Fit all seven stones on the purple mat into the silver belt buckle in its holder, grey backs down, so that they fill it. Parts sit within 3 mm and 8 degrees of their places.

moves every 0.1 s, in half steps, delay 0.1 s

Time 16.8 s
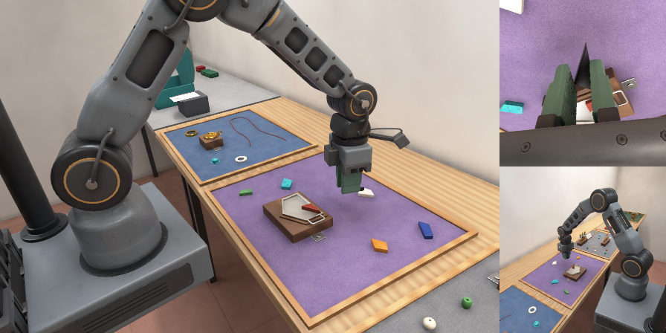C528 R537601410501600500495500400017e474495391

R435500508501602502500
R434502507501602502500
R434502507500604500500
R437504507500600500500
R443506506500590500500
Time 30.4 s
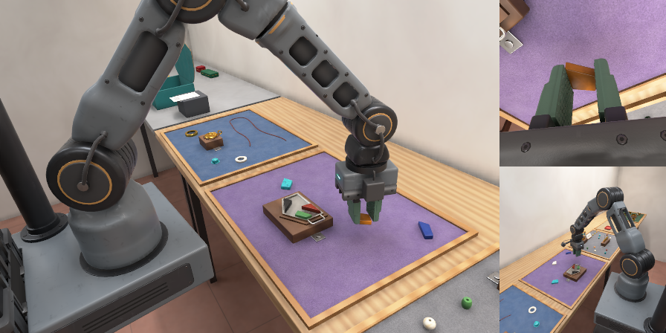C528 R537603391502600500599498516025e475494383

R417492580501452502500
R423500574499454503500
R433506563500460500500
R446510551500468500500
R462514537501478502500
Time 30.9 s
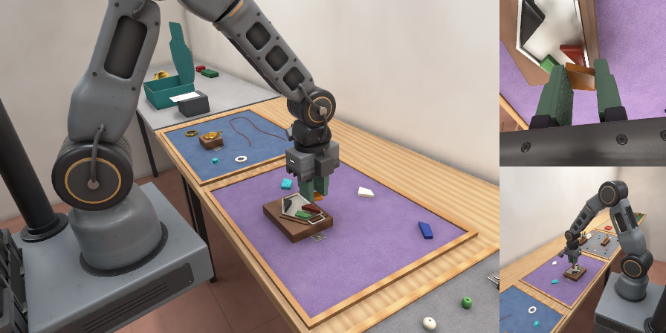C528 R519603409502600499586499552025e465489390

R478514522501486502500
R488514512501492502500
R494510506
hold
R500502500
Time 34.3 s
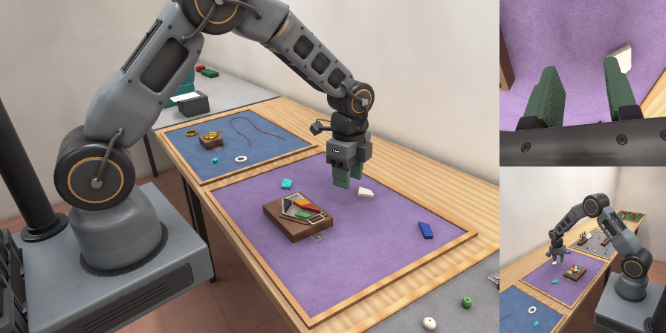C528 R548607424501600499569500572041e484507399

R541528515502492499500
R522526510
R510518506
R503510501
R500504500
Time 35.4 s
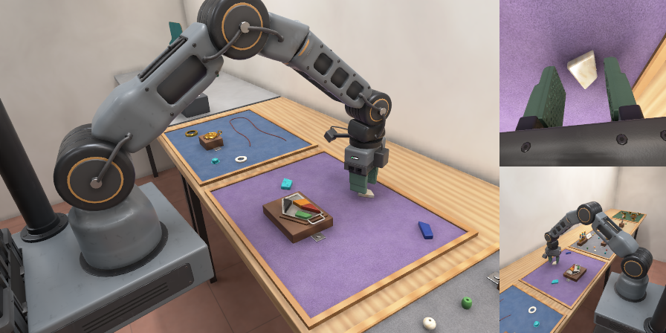C528 R554614427501600500567499574041e489514401

R500514500
R500510500
R500508500500500500483
hold
hold
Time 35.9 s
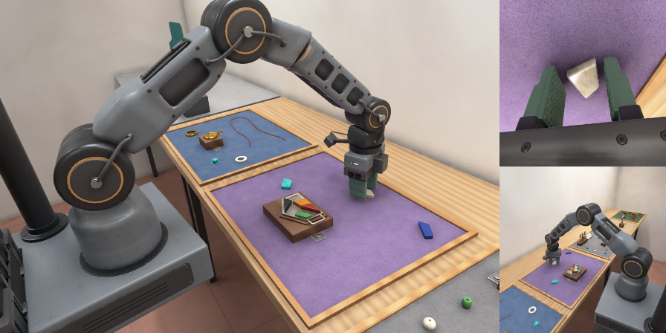C528 R554617427501600500567499574041e490516402

hold
hold
hold
R500498500
R500486500500502500500
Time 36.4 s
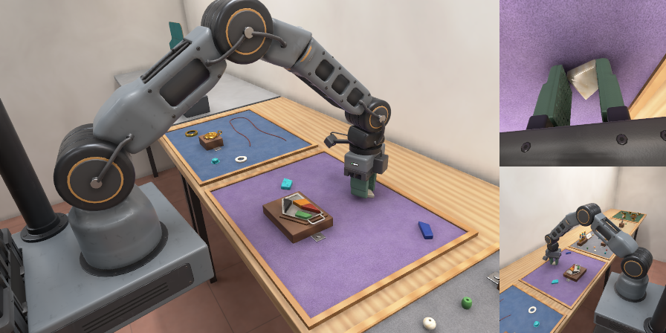C528 R554617427501600500567499574028e490515402

R497472499500506500496
R486458497500520500500
R475448494500540500500
R460452491498564501500
R450464490498580501500
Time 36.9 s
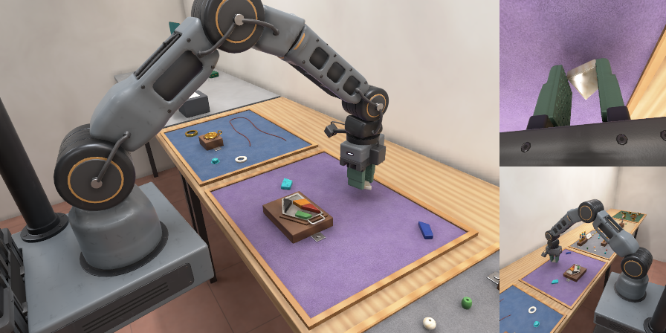C528 R550607426501600500581499559027e484507400

R444478489500588500500
R444484489500590500500
R443488487501592502500
R444492489501592502500
R444496489500592500500
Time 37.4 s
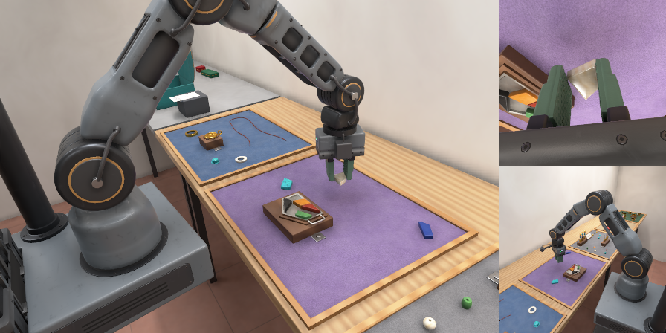C528 R534602422501600500597499474027e474497397

R444498489498592501500
R444502489500592500500
R446504488500590500500
R449506489500584500500
R455506492500574500500
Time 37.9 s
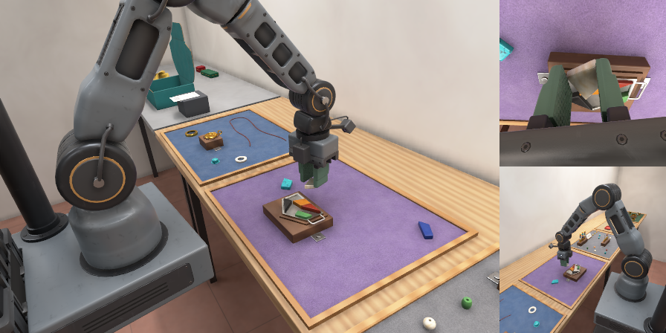C528 R521602420501600500553499415027e466491394

R465508493500558500500
R475510494500542500500
R485512498500526500500
R493510500500514500500
R496508498500506500500
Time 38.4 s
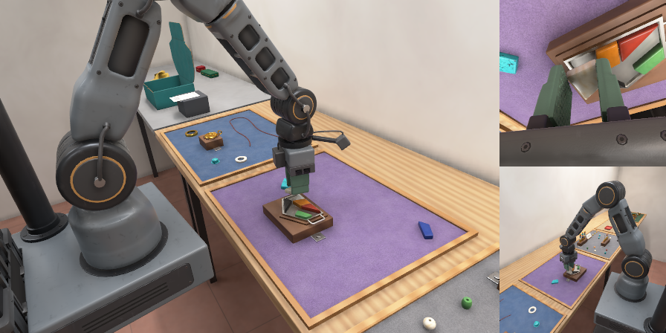C528 R514605418501600500515500401027e464490394

hold
R500502500
hold
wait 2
R500504500
R500508500501502502500
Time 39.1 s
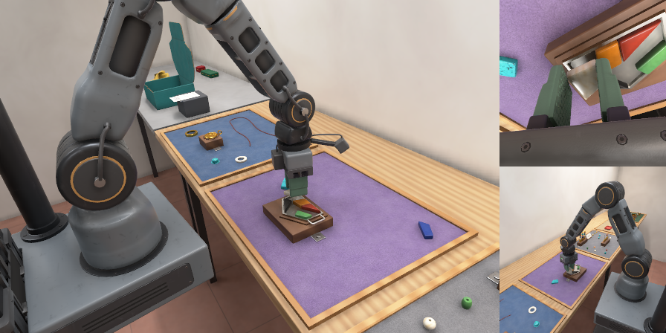C528 R513606418501600500513500401027e465490395

R500510500
R499510498
R499508498
R500508500
R500506500
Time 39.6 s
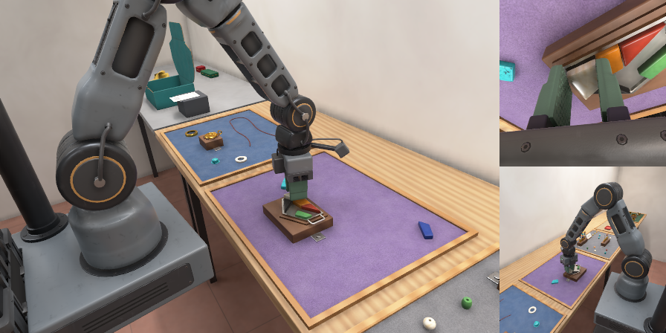C528 R513608418501600500512500401027e467491395

R500504500500500500510
R500502500500500500505
hold
hold
hold
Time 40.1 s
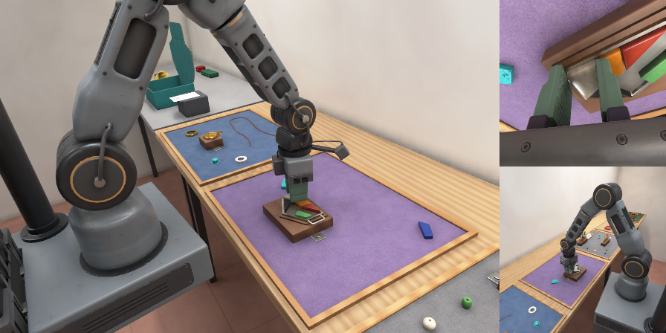C528 R513609418501600500512500401033e467491395

hold
hold
hold
R499486503500496500500
R498476508500490500500
R495476524500470500500
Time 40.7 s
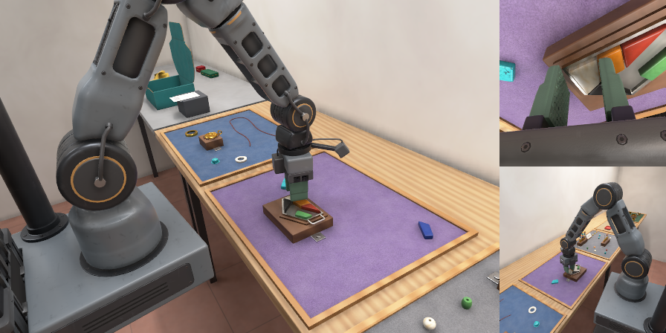C528 R513606419501600500516500401032e465490395

R495484543498446501504
R494494560500426500500
R491504566500416500500
R491510566500414500500
R491516563500418500500
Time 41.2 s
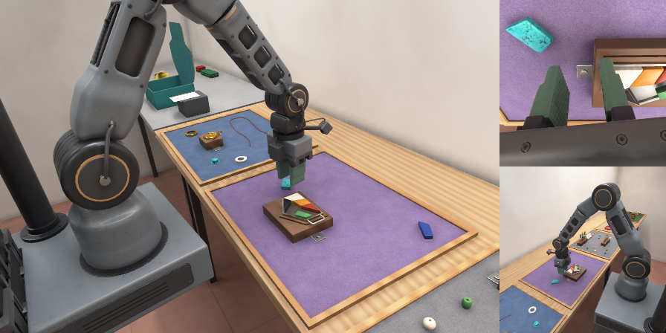C528 R511605434501600500572499431036e464492402

R492520553500430500500
R493522544500444500500
R496524528500462500500
R499522517502478499500
R500516507
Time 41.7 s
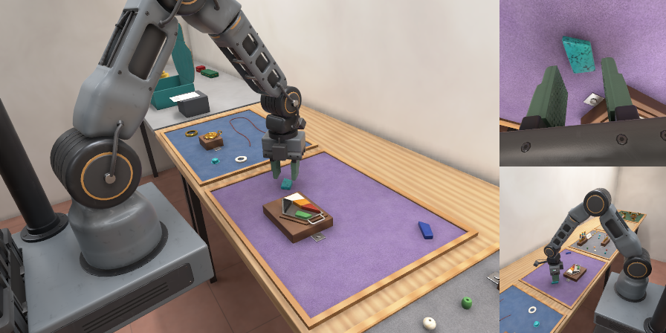C528 R510611444501600500595499469036e467497409

R499510503500498500500
hold
hold
hold
R502506499503500501500
R502512499503502501500
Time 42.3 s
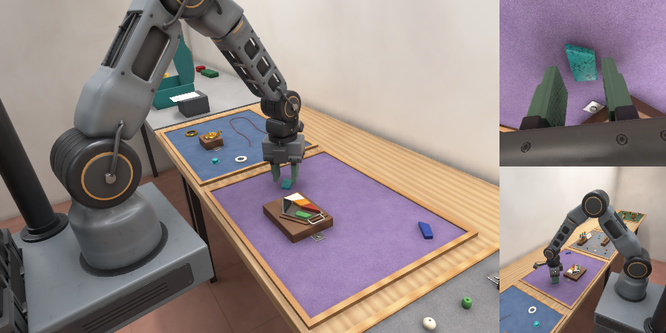C528 R509613444501600500595499470036e468498409

R502516499
R502514499
R502510499
R500506500500500500484
hold
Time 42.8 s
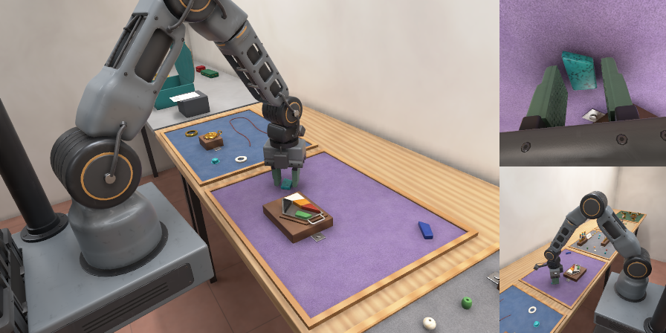C528 R510616444501600501595500469036e469499410

hold
hold
hold
hold
R500498500
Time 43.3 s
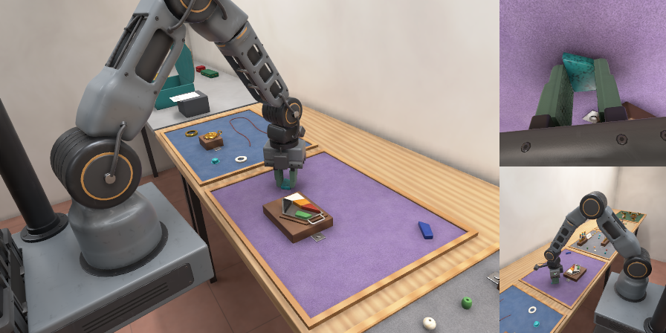C528 R510616444501600501595499469024e469499410

R502486499500500500495
R501470495500502500500
R499448475500504500500
R498436450500508500500
R498444415500512500500
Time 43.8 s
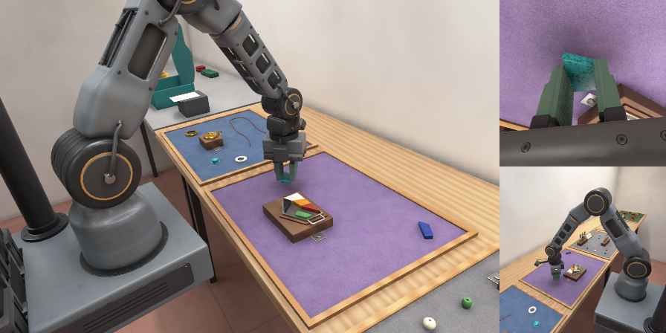C528 R510607439501600501594499467024e464493404

R499464389498516501500
R499484384498518501500
R497498394498518501500
R498508419497512499500
R500512442497508499500
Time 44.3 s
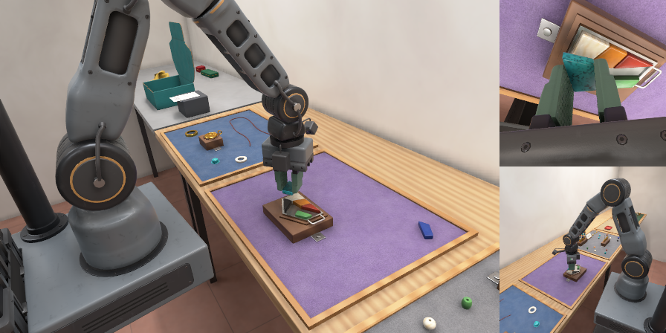C528 R510603411501600500588499453024e460487390

R502514464498506501500
R499514479500504500500
R499510491
R501506497
hold
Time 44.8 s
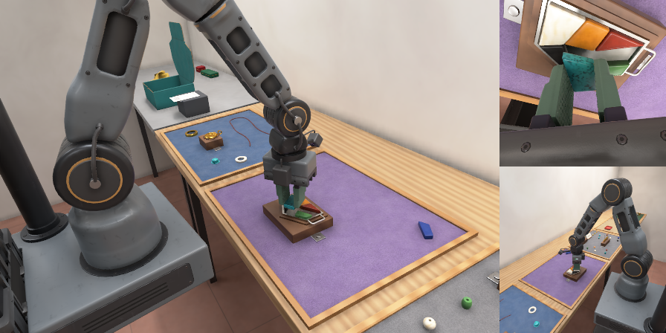C528 R510605407501600500587499451024e462487389

hold
hold
R500504500
R500508500
R500512500
R500512500
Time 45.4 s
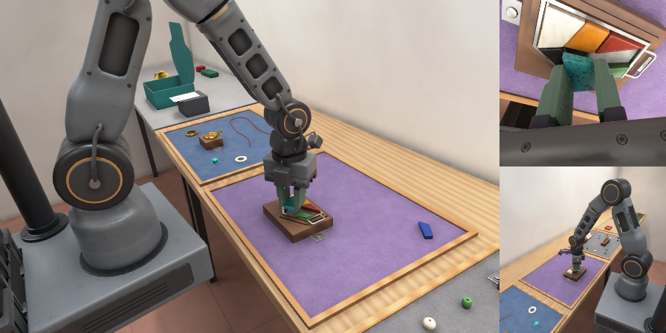C528 R510607407501600500587499451024e463488389

R500510500
R500506500
R500506500
R500504500500502500510
R500502500500502500505
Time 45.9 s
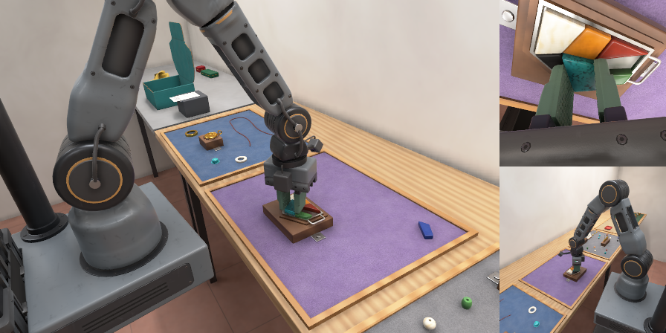C528 R510609407501600500587499451024e464489390

hold
hold
hold
hold
hold
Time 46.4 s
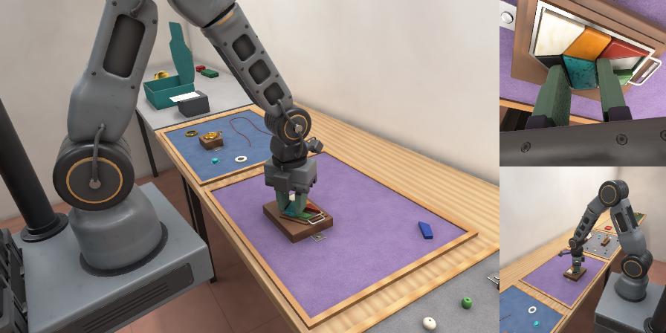C528 R510609407501600500587499450029e464489390

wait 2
R502488499
R510474497500498500500
R536470490500492500500
R565474484500488500500
R592484478500484500500
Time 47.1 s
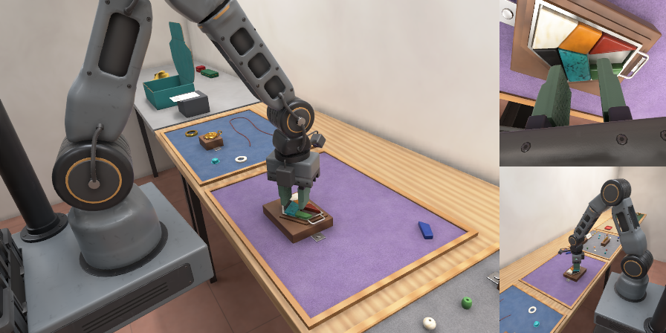C528 R517603405501600500589499455029e464488388

R607490473500482500500
R613498470500482500500
R617504470500480500500
R615508471500480500500
R614512469499480498500
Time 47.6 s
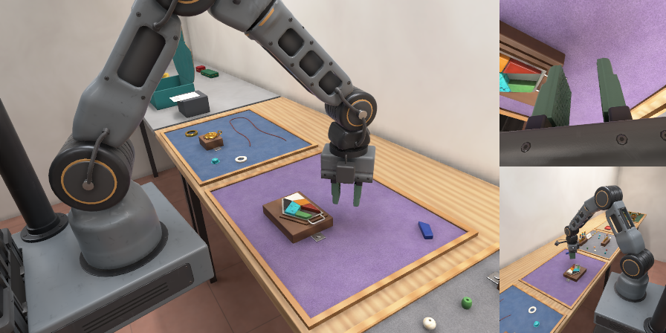C528 R543603398500600500595500469029e481500386

R608516470499482498500
R603520473499482498500
R590524479499484498500
R569528482499488498500
R544528488499492498500
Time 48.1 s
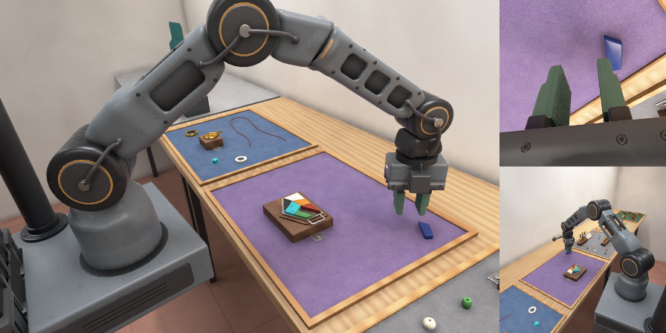C528 R569608391500600499599499484029e496518384

R526526494
R512518500
R504510500
hold
hold
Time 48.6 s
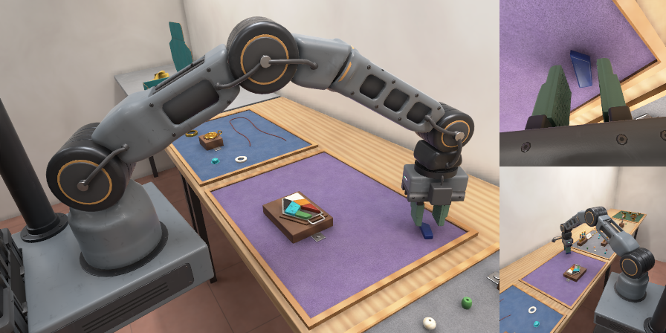C528 R574612390501600499599499487029e499523383

hold
R498506501
R498514501503502501500
R498518501
R500514500
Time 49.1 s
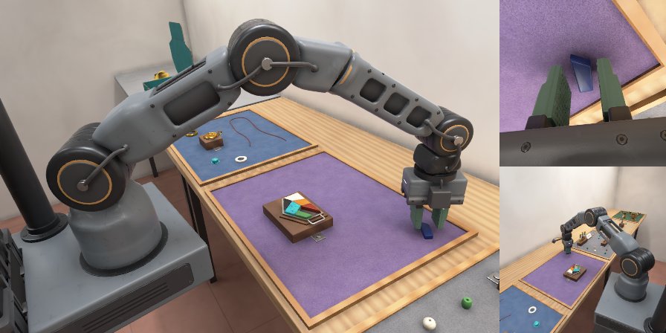C528 R574615390501600500599499486029e499524383

R500510500
R500508500500500500485
hold
hold
hold
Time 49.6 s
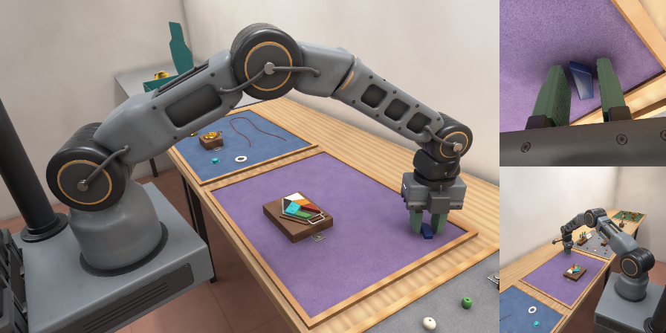C528 R574617390501600500599499486029e500525383

hold
hold
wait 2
R500498500500500500495
R500486500
R496472500500504500500
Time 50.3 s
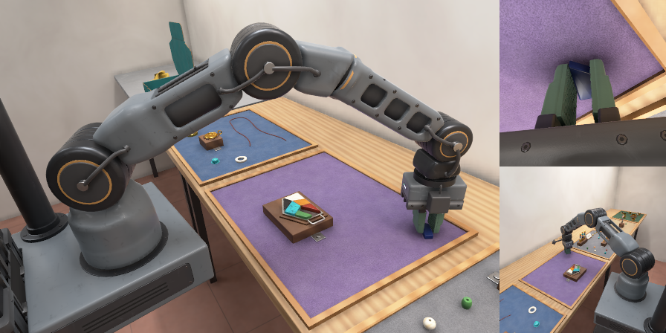C528 R574615390501600500599499486017e500524383

R481454504500518500500
R466444509500536500500
R447448513498554501500
R432462515499570503500
R426476516501576502500
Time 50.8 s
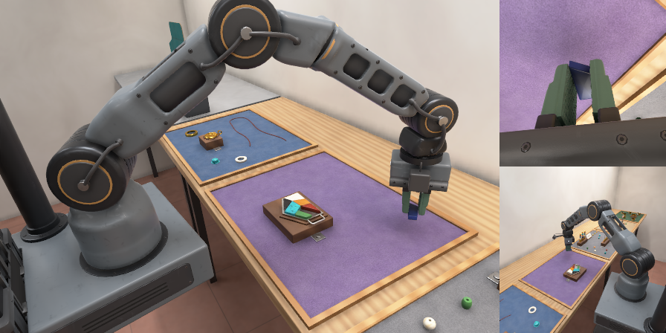C528 R564604392501600500587499451017e491510384

R424482517500580500500
R422488518498582501500
R422492518499582503500
R421496517501582502500
R421498517500582500500
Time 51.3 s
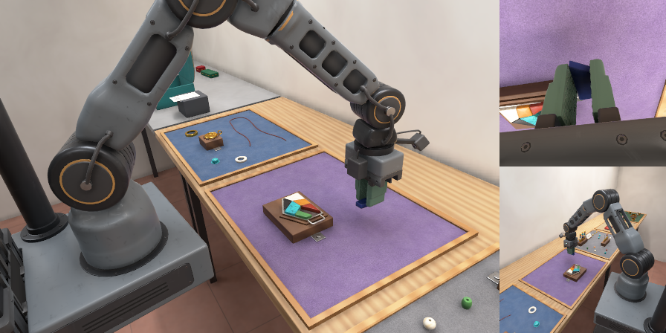C528 R543601397501600500531500405017e478497385

R422500518500582500500
R427504518500580500500
R432508515500574500500
R440510513500562500500
R452510510500550500500
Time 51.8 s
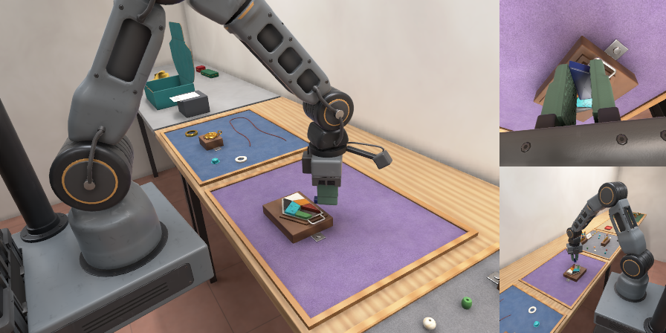C528 R525602401501600500465500406017e468490387

R465512507500538500500
R480512505501524502500
R490512503500512500500
R496510500500506500500
hold
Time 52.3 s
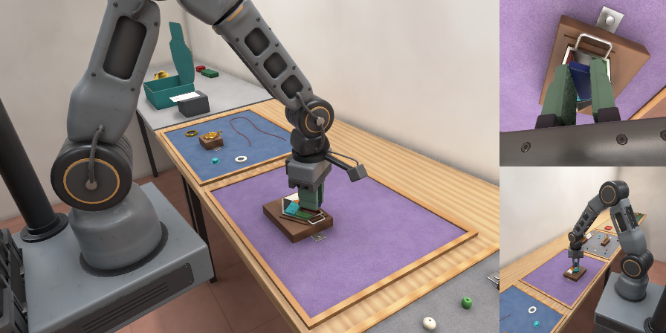C528 R519605402501600500446500416017e467490388

R500502500
hold
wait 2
R500504500
R500508500
R500510500
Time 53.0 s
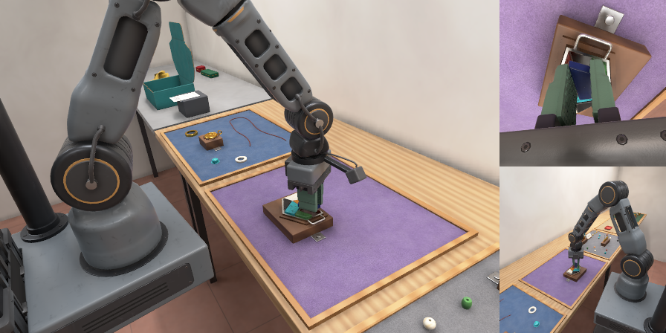C528 R519606402501600500446500416017e468490388

R500510500
R502510499
R502508499
R500506500
R500504500500500500510
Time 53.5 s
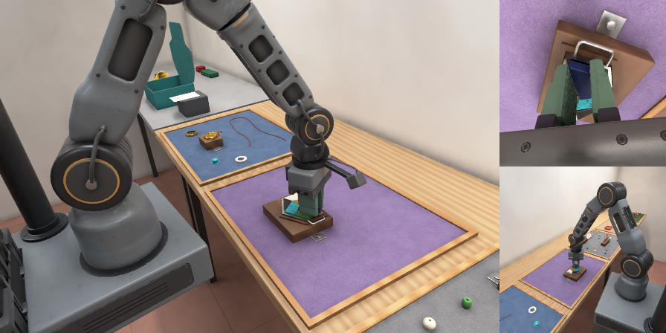C528 R519609402501600500446500416017e469491388

R500502500500500500505
hold
hold
hold
hold
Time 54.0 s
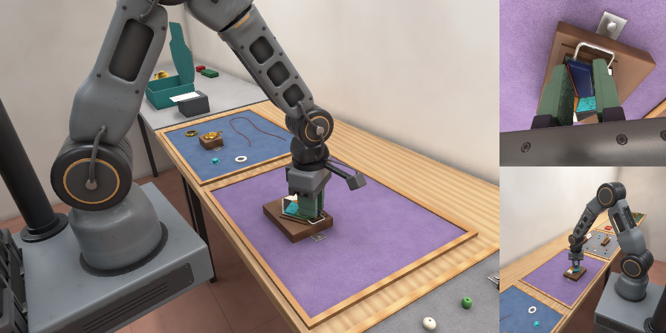C528 R519609402501600500446501416022e469491388

R500488500
R497472502
R486452511
R469436523500500500540
R449434540500500500540
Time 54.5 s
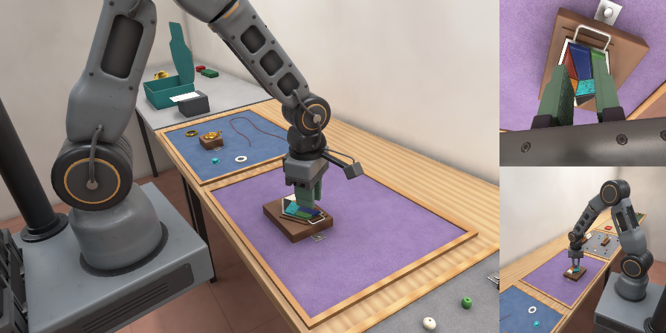C528 R515598406502600500446501416022e461487387

R436446550501500502540
R438458549501500502540
R446468542500500500540
R463478527498500501540
R478484518499500503540
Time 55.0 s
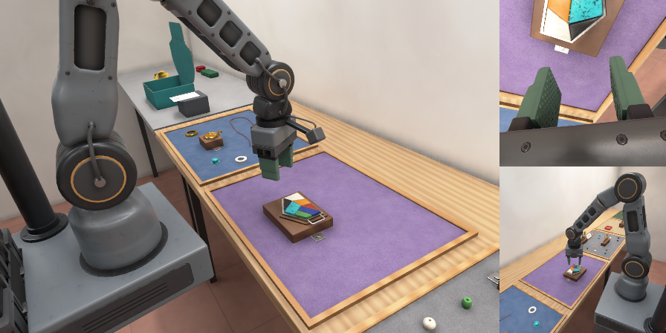C528 R502589415501600500446500416059e446481386

R492490507501500502535
hold
R500500500
hold
hold
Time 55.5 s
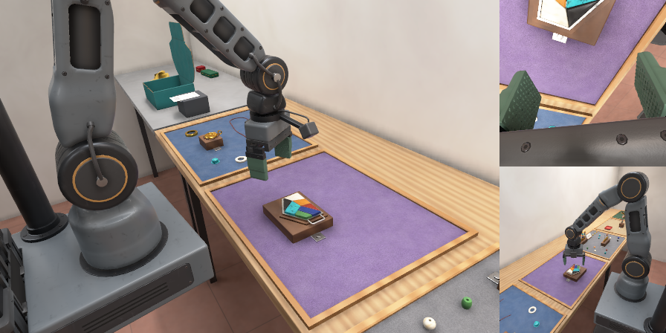C528 R501588416501600500446500416094e445481386

hold
hold
hold
hold
hold
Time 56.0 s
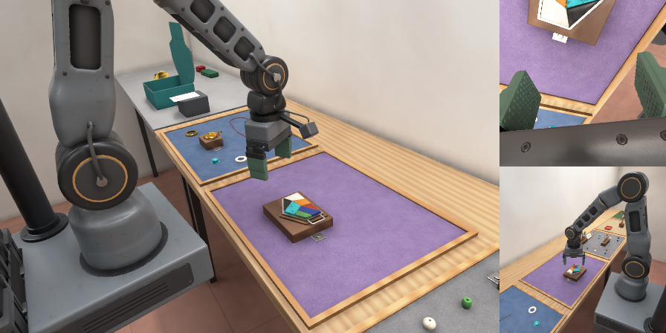C528 R501588416501600500446500416094e445481386

hold
hold
hold
hold
hold
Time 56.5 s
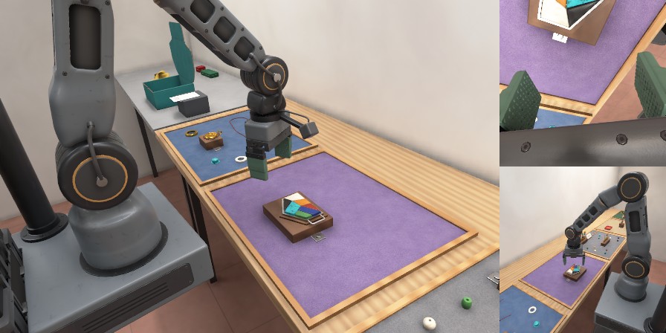C528 R501588416501600500446500416094e445481386

done
